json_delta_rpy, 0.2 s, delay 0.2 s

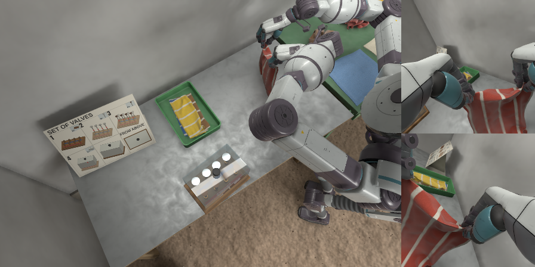R 696 -356 231, 19 10 -98, 88 42 21, 0, tips 20 46 153, 31 62 155, 5 61 154. L 605 -213 291, 35 -14 -93, -85 -45 -25, 0, tips 20 -50 153, 30 -59 154, 5 -61 155. Base. Camera 520 630 1268, 23 -36 -91, -91 -42 -6

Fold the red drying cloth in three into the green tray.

{"right": {"position": {"x": 8.3, "y": 5.5, "z": -5.7}, "rotation": {"roll": 0.0, "pitch": 0.1, "yaw": 0.6}}, "left": {"position": {"x": 8.6, "y": 6.3, "z": -7.3}, "rotation": {"roll": 0.2, "pitch": -0.1, "yaw": -0.1}}}
